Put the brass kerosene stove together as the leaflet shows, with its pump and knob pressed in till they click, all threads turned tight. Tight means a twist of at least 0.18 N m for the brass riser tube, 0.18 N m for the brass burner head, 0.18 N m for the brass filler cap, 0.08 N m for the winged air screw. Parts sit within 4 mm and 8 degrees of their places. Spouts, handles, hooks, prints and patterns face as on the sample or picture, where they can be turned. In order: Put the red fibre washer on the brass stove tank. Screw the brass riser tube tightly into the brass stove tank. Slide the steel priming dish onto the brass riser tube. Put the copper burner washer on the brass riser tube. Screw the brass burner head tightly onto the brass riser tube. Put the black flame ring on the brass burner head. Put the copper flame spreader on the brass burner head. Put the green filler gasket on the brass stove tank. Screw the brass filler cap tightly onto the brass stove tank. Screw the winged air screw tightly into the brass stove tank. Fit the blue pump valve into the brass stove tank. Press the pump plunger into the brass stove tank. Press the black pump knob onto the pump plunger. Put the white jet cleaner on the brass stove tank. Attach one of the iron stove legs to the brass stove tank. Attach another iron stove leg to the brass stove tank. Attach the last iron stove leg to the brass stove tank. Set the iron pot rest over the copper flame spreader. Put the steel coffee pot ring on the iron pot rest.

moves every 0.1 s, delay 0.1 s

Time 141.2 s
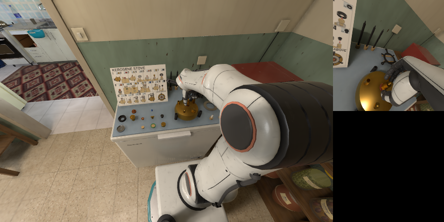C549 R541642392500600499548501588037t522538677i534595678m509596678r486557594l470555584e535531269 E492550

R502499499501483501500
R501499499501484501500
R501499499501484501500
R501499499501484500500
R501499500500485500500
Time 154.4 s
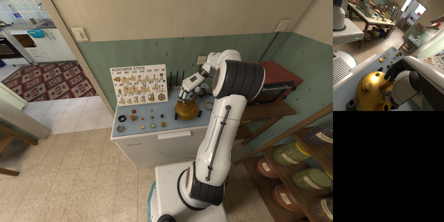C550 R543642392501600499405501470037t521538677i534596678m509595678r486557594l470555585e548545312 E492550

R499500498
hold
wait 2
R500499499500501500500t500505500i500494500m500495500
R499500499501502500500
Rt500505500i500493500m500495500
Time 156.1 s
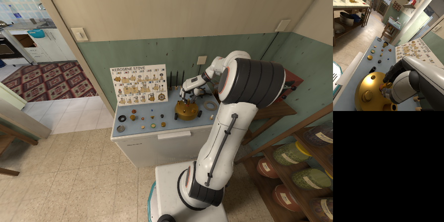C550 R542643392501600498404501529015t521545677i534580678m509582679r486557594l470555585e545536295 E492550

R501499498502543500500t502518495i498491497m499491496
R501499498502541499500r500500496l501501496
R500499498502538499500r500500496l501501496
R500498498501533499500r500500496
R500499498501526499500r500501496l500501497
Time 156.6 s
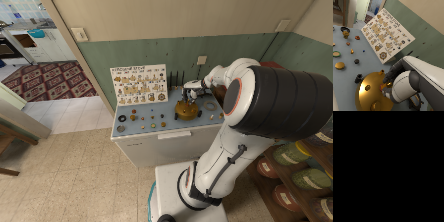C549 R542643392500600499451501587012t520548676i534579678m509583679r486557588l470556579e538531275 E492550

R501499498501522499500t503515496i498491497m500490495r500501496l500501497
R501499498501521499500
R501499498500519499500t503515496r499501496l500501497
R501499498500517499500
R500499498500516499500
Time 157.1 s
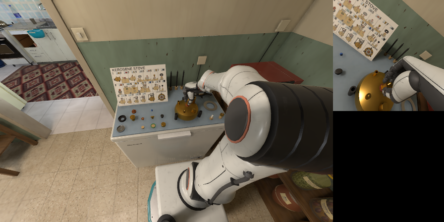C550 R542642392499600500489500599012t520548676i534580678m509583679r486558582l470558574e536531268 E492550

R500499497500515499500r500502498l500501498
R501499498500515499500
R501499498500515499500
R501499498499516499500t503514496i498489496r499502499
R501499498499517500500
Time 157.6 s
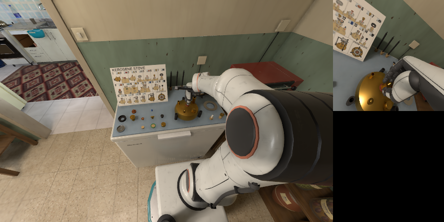C550 R542642392500600501518499598012t521548676i534580678m509583679r486560580l469559572e536531266 E492550

R501499498500517499500
R501499498500517499500
R501499498499517499500
R501499498499522499500
R500499498499531499500
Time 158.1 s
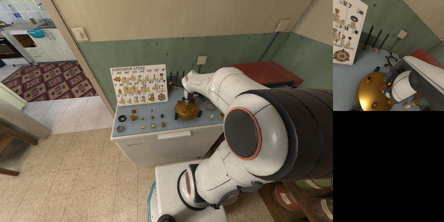C550 R542642392499600501548500587012t521548676i535580678m509583678r485561579l469559572e536531268 E492550

R500499498500538499500
R499499499500541499500
R499499499499543500500
R499499499499544500500
R499498499498544500500
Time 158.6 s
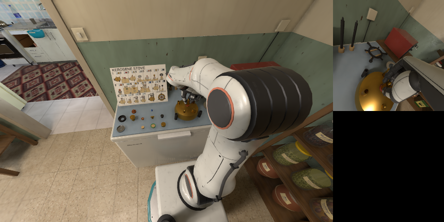C550 R542642392500600502595500532012t521548676i535580678m509582678r485561579l469559572e531533286 E492550

R499498499498544500500t503514496i497489496m499491497
R499499499499544500500
R499499499499543500500
R499499499499544501500
R499499499499544501500
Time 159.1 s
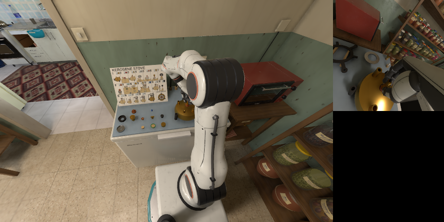C550 R542643392501600501588499453012t521548676i535580678m509582679r485561579l469559572e528543309 E492550

R499499499499539501500
R499499499499527501500
R499499499500515501500
hold
R499498499500501501500
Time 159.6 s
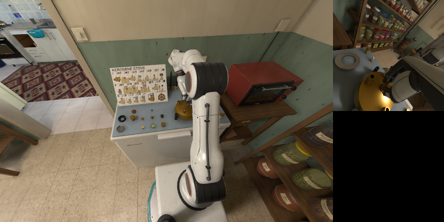C550 R543643392502600501553500415012t522548676i535580678m509582679r485561579l469559572e530549318 E492550

Ri497488496m500493497
hold
Rt502509497i498493497m500496498
R498498499500498501500t500502500i500499500m500499500
R497498499500496501500t500499500i500501500m500501500
R498498499500495501500t500498500i500501500m500501500
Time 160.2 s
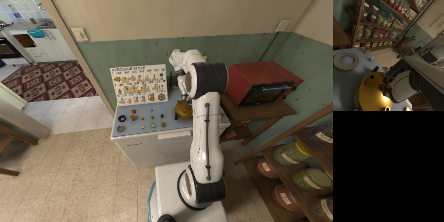C550 R542643392501600500554500416013t522547677i535581679m509583679r485561579l469559572e530548318 E492550

R498499499500487500500i499501499m500501499
R499499499501468500500t500497500i499501499m500502499
R499499499501453500500t500493500i500509499m500509499r500498503l501498503
R500498499501448500500t500490500i500513499m500514499r500499505l500498505
R500498499500447499500t500493500i499514499m500511500r500497510l501496506
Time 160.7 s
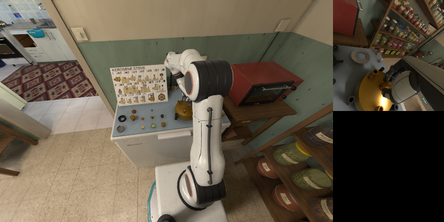C550 R542643392500600500589501454025t522542677i535588678m509589678r486560581l469558573e528540305 E492550

R500498498501448499500t500498500i499506500m500504500l501498507
R500498498501448500500i499499500r500500505l501500505
R500498498501448500500r500500503l501500505
R500498498501451500500m500499500r500500503
R500499498502455500500
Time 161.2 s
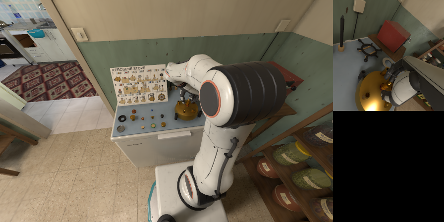C549 R541642392499600499588501547037t522538677i534595678m509596678r486558591l470556583e533532279 E492550

R500499498502458500500r500499502l500500501
R500499498501466500500
R501498499501476500500r500499501
R501498499502481500500
R500499499501482501500
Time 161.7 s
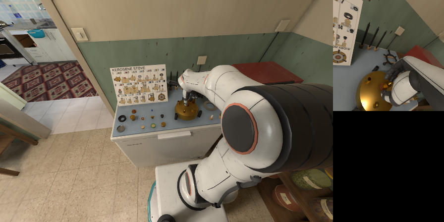C549 R541642392500600499544501590036t522538677i534595678m509595678r486557593l469555584e536531267 E492550

R500499499501483501500
R501499500501483500500
R501499499501483500500
R501500499500484501500
R500500499500485501500
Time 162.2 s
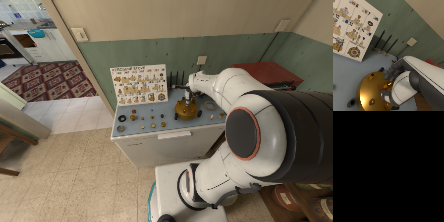C549 R541642392500600500514500599036t522538677i534595678m509595678r486557593l469555584e536531266 E492550

R500499500500485500500
R500499500501485500500
R500499500501485501500
R500499500500484501500
R501499500500482500500
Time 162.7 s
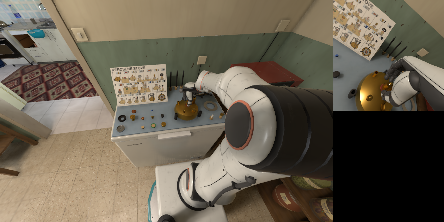C549 R541642392500600500486500599036t522538677i534595678m509595678r486557593l469555584e536531269 E492550

R501500500500479500500
R500499500500477501500
R501499500500476501500
R501500499500473501500
R501500499500466500500
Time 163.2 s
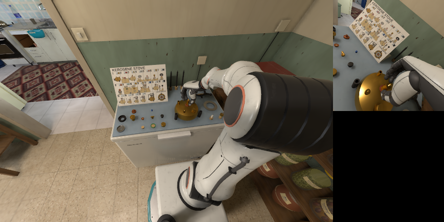C549 R541642392501600500446500584036t522538677i534595678m509595678r486557593l469555584e539532278 E492550

R502500499500460500500
R502501500499455500500
R502502500498451500500
R501501500498448500500
R501501499498450500500
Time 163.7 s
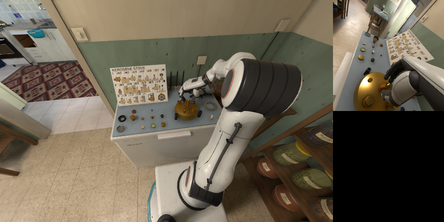C550 R542642392501600502402501518036t522538677i534595678m509595678r486557593l469555584e547539301 E492550

R501501499498463500500
R501501499498478500500
R501500498498490499500
hold
R500500499
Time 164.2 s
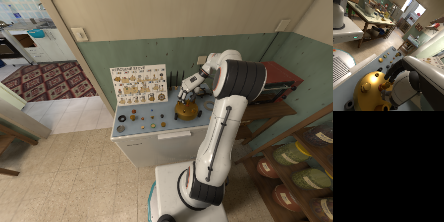C550 R542642392500600501405500469036t522538677i534595678m509595678r486557593l469555584e548545311 E492550

hold
hold
hold
R502499499500501500500t500505500i500496500m500495500
R503500499500502500500
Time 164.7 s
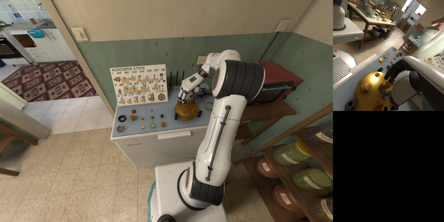C550 R542643392501600500405500470035t522539677i534595678m509594678r486557593l469555584e548545312 E492550

Ri500496500m500495500
R501499499500501499500t499504500i500496500m500495500
R500499499500501499500t499504500i500496500m500495500
R500499499500502500500i500496500m500495500
R500499499500504500500t500504500i500496500m500495500
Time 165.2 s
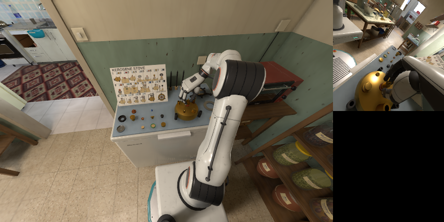C550 R543643392501600499404501473020t521546677i534588678m509586678r486557593l469555584e548545311 E492550

R500499499500508500500t500504500i500496500m500495500
R500499498500522500500t500504500i500496500m500495500
R501499497500536500500t500501500i499500500m500499500
R501499497501543500500t502507498i499498499m500498498r500500499l501500499
R500499498502545500500t503513496i499496498m499494497r500500496l501501496
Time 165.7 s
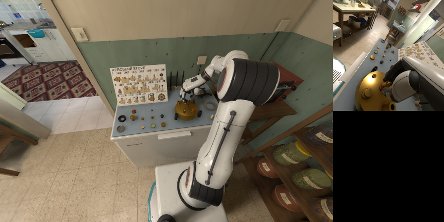C550 R543643392501600498402502521015t520548677i533585678m509583678r486557593l469555584e547539300 E492550

R500499498502544500500t503517495i499493498m499491496
R500499498502543500500r500500496l501501496
R499498498502541500500i499493498r500500496l501501497
R499498498502538499500r500501496l501501497
R499498499501533499500r500501496l500501497
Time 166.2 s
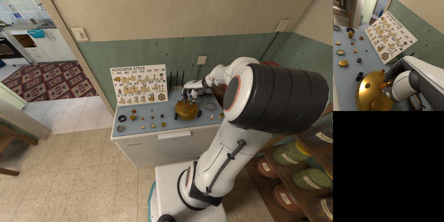C549 R543643392500600498446501584012t521550676i534584678m508581677r486557587l470557578e540532279 E492550

R499499499501526499500r500501496l500501497
R499499499501522499500
R499499499501521499500r500501496l500501497
R499499499501520499500
R499499499501517499500
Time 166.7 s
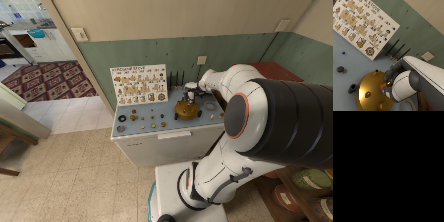C549 R543643392500600499487501599012t521550676i534584678m508581677r486558581l469559574e536531269 E492550

R499499499500515499500r499502498l500501498
R500499499500515499500
R500499499500515499500
R500499500500515499500
R500499500500516499500
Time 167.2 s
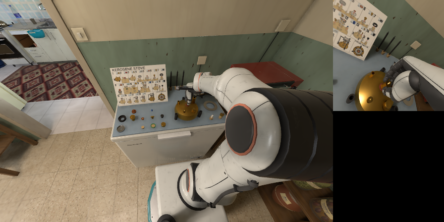C549 R542643392500600500515500599012t521550676i534584678m508581677r485560580l469560572e536531267 E492550

R500499500500517499500
R500499500500517499500
R501499500500517499500
R501499500500517500500
R500499500500522500500
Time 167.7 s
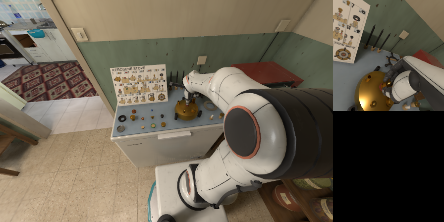C549 R542643392499600500545500589012t521550676i534584678m508581677r485560580l469560572e536531268 E492550

R500499501500530499500
R500498501500536499500
R500498501499540499500
R500499502499542499500
R500499502499543499500
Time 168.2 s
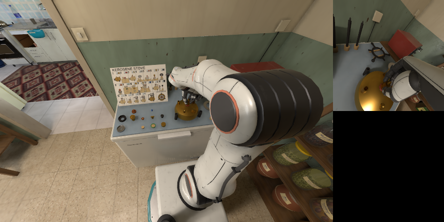C549 R542643392499600501591500541012t521549677i534583677m508580677r485560580l469560572e533532282 E492550

R500498501499544499500t502516495m500495498r500501499
R501498501499544500500
R501499502499544500500
R501498501499544500500
R502498501499543500500
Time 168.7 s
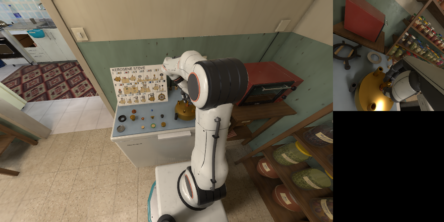C550 R542643392501600501592499461012t520549676i534583678m508581678r486561579l469560572e528541305 E492550

R502499501499543501500
R502499501499540501500
R502498500500528501500
R502498500500515501500
R502498500500506501500
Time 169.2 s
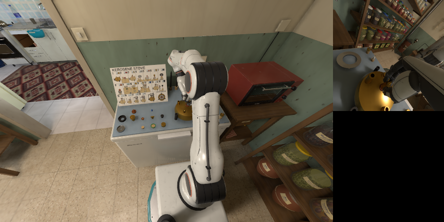C550 R542643392502600500554499416012t520550676i534584678m508581678r486561579l469560572e530549319 E492550

hold
hold
R502498500500499501500t503510497i499495499m500496498
R503498500500498501500t501502500i500499500m500499500
R503497500500495501500t500499500i500501500m500501500
R503498500500490501500t500499500i500502500m500502500
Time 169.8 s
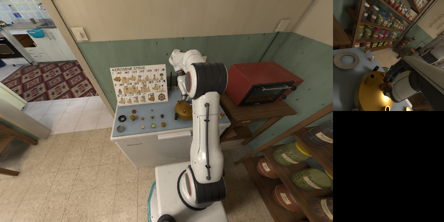C550 R543643392501600500554499416013t520548677i534584678m508582678r486561579l469560572e530549318 E492550

R502498500501474501500t500499500i500503500m500502500
R501499500501457500500t500498500i500503500m500502500
R500498498501449500500t501494499i500507500m500507499r500499502l500499502
R500499498500448500500t501489499i500509500m500513499r501495505l501497507
R500498498500448500500t502492499i500507500m500511499r500497509l501498505
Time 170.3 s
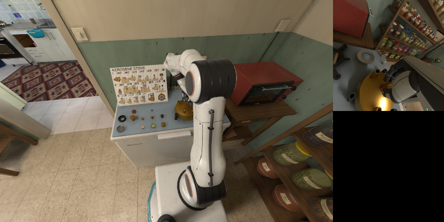C550 R543643393499600500594501467024t520544676i534590678m508588678r486560580l468559573e529539301 E492550

R500499498501448500500t501496500m500505500r500499506l501498508
R500499498501449500500r500500504l501499506
R500499497501450500500r500500503
R500498497502455500500m501499500r500500503l501499503
R500499497502459500500r500500503
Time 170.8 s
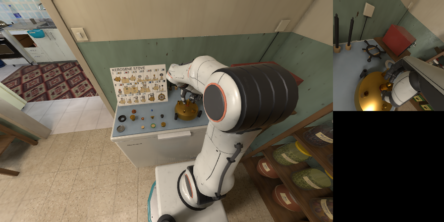C549 R542643393499600499582501558037t521537676i534595678m508596677r486557589l470556583e534531276 E492550

R500499498501464501500r500500503l500500502
R501500499501473501500m500501501r500500503l500500501
R502500500501480501500
R501500499501483501500
R501499499501483501500
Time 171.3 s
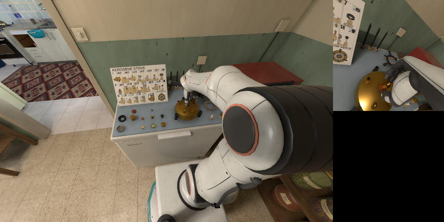C549 R542643392499600500540501592037t521537676i534595678m509595678r486557593l470555585e536531267 E492550

R501499499501483500500
R501499500500484500500
R500499500500484501500
R500499500500485501500
R500500499500485501500
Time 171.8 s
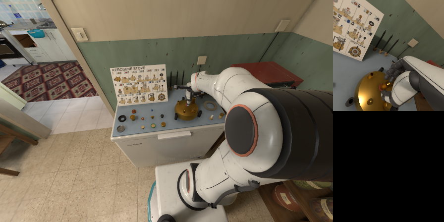C549 R542642392500600500510500599037t521537676i534595678m509595678r486557593l470555585e536531267 E492550

R500500499500485501500
R501499500501485501500
R500499500501485501500
R500499500500483501500
R501499500500480500500
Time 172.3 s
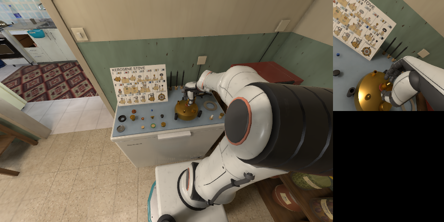C549 R542642392500600500482500598037t521537676i534595678m509595678r486557593l470555585e537531270 E492550

R501499500500477500500
R500500499500476501500
R501499500500474501500
R501500500500468501500
R502500499499462500500
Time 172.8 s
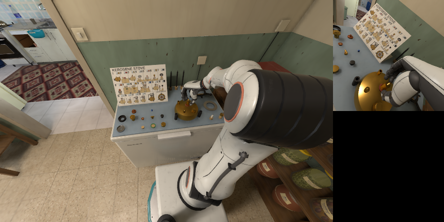C549 R543642392500600500440500580037t521537676i534595678m509595678r486557593l470555585e541532281 E492550

R502501499499456500500
R501501500499451501500
R501501500499449501500
R502501499498449500500
R501501499498458499500
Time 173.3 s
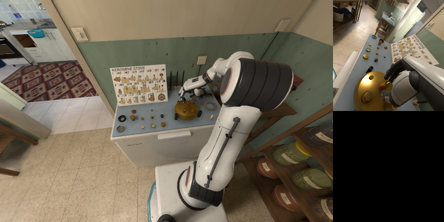C550 R543642392500600502400500505037t521537676i534595678m509595678r486557593l470555585e548541305 E492550

R501501500498474499500
R500500499498487500500
R501500498
hold
hold
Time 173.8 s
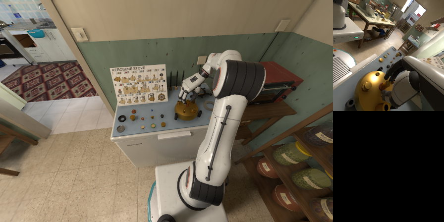C550 R543643392500600501405500470037t521537676i534595678m509595678r486557593l470555585e548545312 E492550

Rt500499500m500499500
R499499498499501499500t500504500i500496500m500495500
R498500497499501498500
R498500497499502498500i500496500m500495500
Rt500503500i500496500m500495500
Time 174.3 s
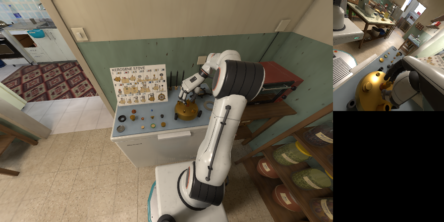C550 R543643392502600498404501472029t521541676i534591678m509590678r486557593l470555585e548545312 E492550

R500499499500501500500t500503500i500496500m500495500
Rt500503500i500496500m500495500
R501499499501503500500t500503500i500495500m500495500
R500499499501506500500t500503500i500496500m500495500
R500499498500514500500t500503500i500495500m500499499
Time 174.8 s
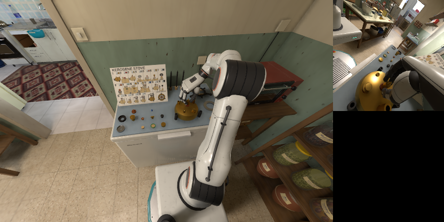C550 R543643392502600499403502477018t522545676i534585678m509584679r486557593l470555585e548544311 E492550

R501499498500524500500t500504500i500495500m500500499
R501499498501531500500t500504500i500495500
R501499499502534500500t500503499i499498499m500496499
R501499499502534500500t502515495i498494497m499490496r500500497l501501497
R501500499502534500500t503526490i497489495m499484493r500500496l501501496
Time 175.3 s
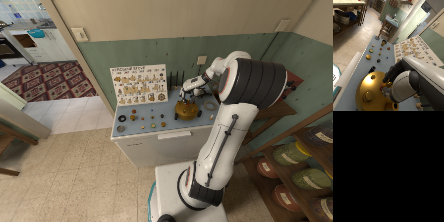C549 R543643392501600498405502532014t521548676i534581678m509584678r486557593l470556584e546537297 E492550

R501500499501534499500t503529489i497486494m499483492r500500496
R501499498501535499500t503529489i497486495m499482492r500500496l501501496
R500500498501535499500r500500496
R501500498501535498500r500501496l501501497
R501500498501534498500r499501496l500500497
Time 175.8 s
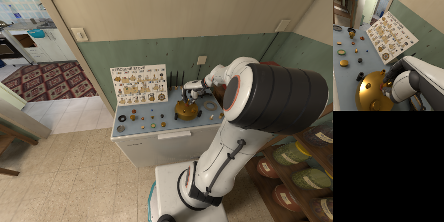C549 R543643392500600498445502583011t522550676i534581678m508584678r486557586l470557578e540532279 E492550

R501500499501528498500
R501501499500523499500r499501496l500501497
R501501499500520499500
R501501499500519499500t502528489r500501497l500501497
R501502499500514499500
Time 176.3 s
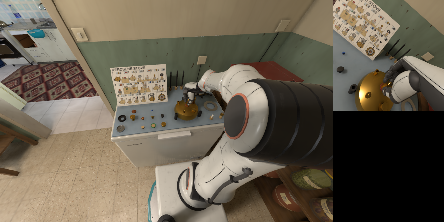C549 R542643392500600500486500599011t522550676i534581678m508583678r486558581l469559574e536531269 E492550

R501502499500509499500r500502498l500501498
R501501499499506499500
R501502499499506499500
R501502499499506499500
R502502499499507499500
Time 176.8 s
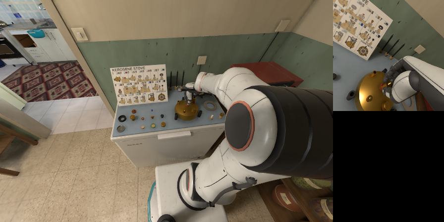C549 R542643392501600501501499600011t522550675i534581678m508583678r486560580l469560572e536531267 E492550

R502502499499512500500
R501502499499517500500
R501502499499519499500
R501502499499520499500
R501502499499520500500
